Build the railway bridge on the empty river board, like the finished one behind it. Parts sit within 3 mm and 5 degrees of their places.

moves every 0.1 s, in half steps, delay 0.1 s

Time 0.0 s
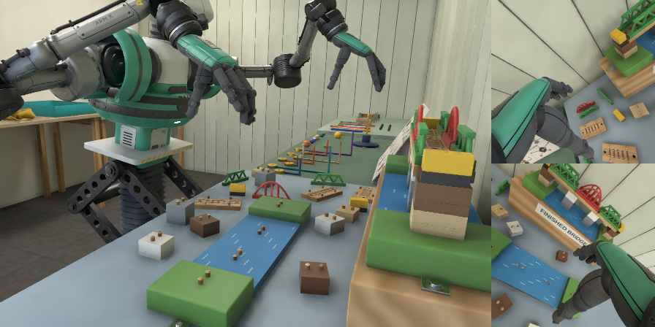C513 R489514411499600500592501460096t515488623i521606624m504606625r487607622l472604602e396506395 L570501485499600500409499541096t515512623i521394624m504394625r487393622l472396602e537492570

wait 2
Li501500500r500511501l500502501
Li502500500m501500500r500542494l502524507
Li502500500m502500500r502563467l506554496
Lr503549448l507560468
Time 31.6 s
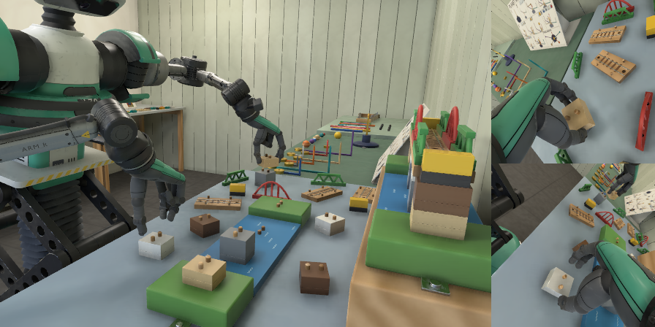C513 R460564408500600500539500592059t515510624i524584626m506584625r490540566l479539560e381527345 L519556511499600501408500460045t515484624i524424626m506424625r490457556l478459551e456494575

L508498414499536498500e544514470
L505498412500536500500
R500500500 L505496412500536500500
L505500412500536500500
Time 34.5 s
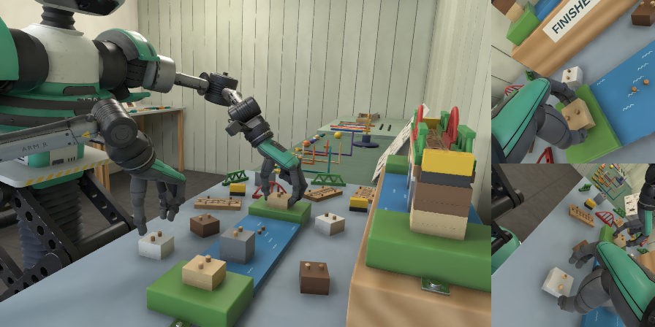C513 R460564408500600500539500592059t515510624i524584626m506584625r490540566l479539560e381527345 L522566454499600501409499541045t516484624i524424625m506424625r490457556l478459551e482507546

R501548502i500496500 Lt500501500i500499500m500499500
R502540499t500504500i499498500m500498500r500500499l500500499 L500498500t500501500i500498500m500498500
R500524500t500501500i500497500m500498500r499500500l501500500 L498498501t500502500i500498500m500498500
Rt500504500i500495500m500495500r499500500 Lt500502500i500497500m500497500
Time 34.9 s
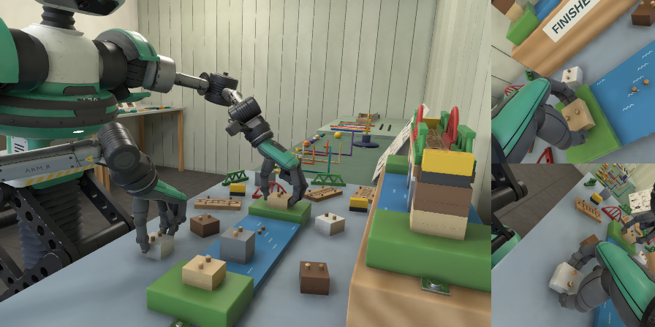C513 R460574409499600500538500592050t515515624i524579626m506579626r490540566l479539559e380530346 L522566454499600501409499541049t515486624i524422625m506422625r490457556l478459551e482507546

R500502500t500504500i500495500m500495500r500500501 Lt500508500i500492500m500492500r500501504l500500502
Rt500504500i500494500m500495500 L500494500t500506500m500492500l500501503
Rt500504500i500494500m500495500 L500474500i500495500r500502507l501502506
Rt500502500i500498500m500499500 L500452504500498500500
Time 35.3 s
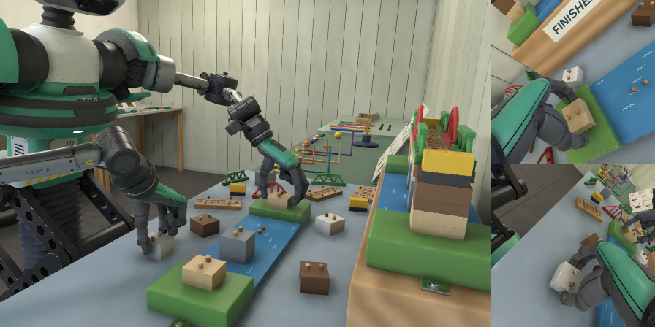C513 R460574409499600500538500592042t515517625i524574626m506574626r490540566l479539560e380530347 L522565454499600501409499541064t515493624i524414625m506414625r490458559l478459553e482507547

Rt500508499i499497499m500498499r500500498l500500499 L498444521500488500500r500499503l500500503
Rt501513497i499495498m500496498r500500497l500500497 L497452538500480500500r500500502l500500502
Rt501514497m500494498r500500497 L496472556500472500500r500500502e483480531
R501496502t501514498i499492499m500493499r500500497l501500497 L495494568500466500500r500501502e479484536
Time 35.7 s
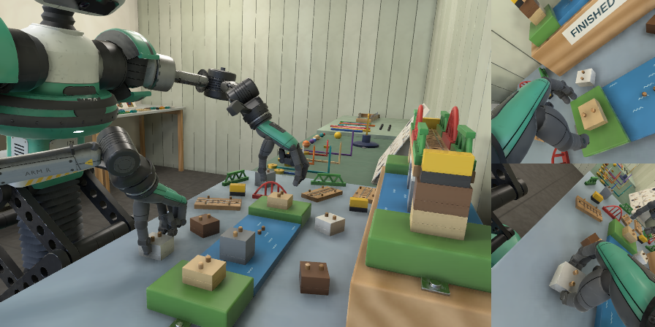C513 R460575408499600500538500592040t515519624i524573625m506574625r490540564l479539558e380530347 L522555460500600501405499531065t515493624i524414625m506413625r490459564l478460558e481504550

R503480501t501513498m500493498r500500497 L496504571500462500500l501500501
R508460499r500500497l501501498 L496506571500462500500
R527446492r500500497l500500498 L496506571500462500500
R552440488 L495506572500464500500
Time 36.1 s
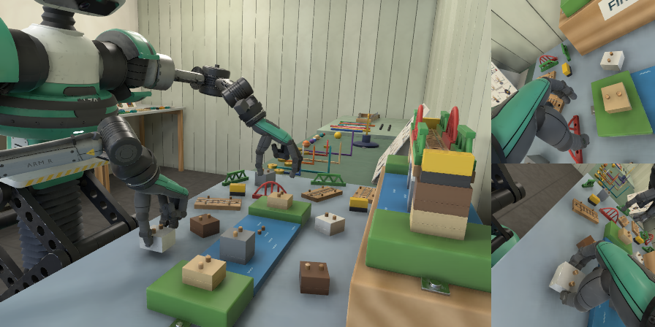C513 R461569408500600500538500592039t515519624i523573626m507573625r490540561l479540555e381529346 L521556475500600500400500504065t515493624i524414625m506413625r490459566l479461559e476502557

R572438484500502500500r500501497l500500498 L495506572500464500500
R583440481 L496506571500462500500
R591446478 L496506570500462500500
R595458478499502498500r500501498l500501499 L496506570501464502500
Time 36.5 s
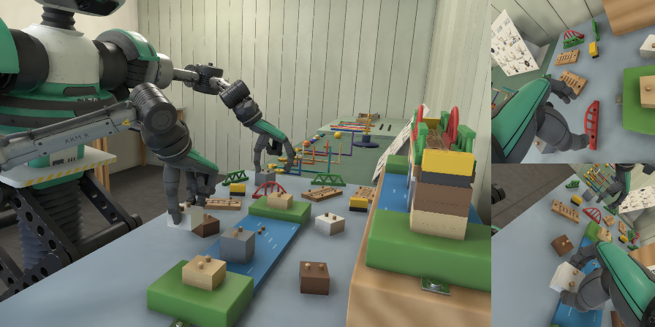C513 R477557405499600501539500592039t515519624i523573626m507573625r490541558l479540553e394528348 L520557490500600500403500477065t515493624i524414625m506413625r490459566l479461559e469500564

R593476479 L496506571501464502500
R585492480 L495506572500462500500
R559508485r499502499l500501499 L495504572500462500500
R531520491 L495504572500464500500
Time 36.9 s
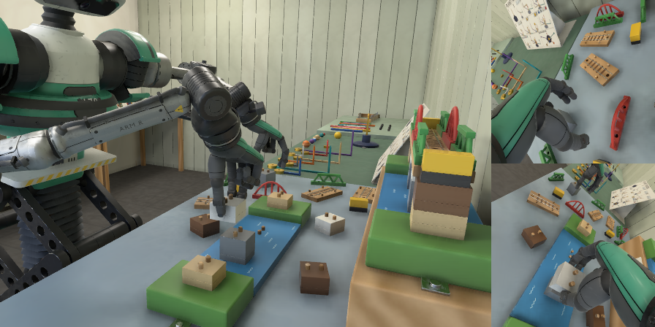C513 R496552400500600501540500592039t515519624i523573626m507573625r490542556l478541552e411526354 L519558505500600500413500451065t515493624i524414625m506413625r490459566l479461559e463498569

R511518495 L496504570500464500500
L494504566502466499500
R500500500 L496504554502472499500
L497504538500480500500
